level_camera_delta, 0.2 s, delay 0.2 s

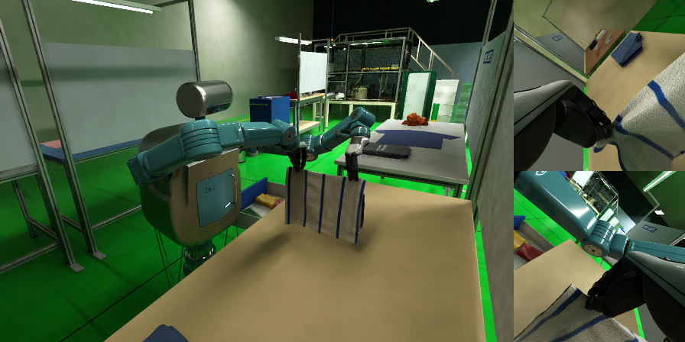R 149 343 984, 16 97 21, 57 -26 78, 0, tips 16 34 125, 21 50 125, 5 47 125. L 312 344 867, 2 98 -22, 47 19 86, 0, tips 12 -36 124, 21 -49 125, 3 -48 126. Base. Camera 1435, -1 34 94, 100 3 0

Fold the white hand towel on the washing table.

R500500500t505542479i497475487m500488493 L500500500t507463481i497524486m502515491 B500500500
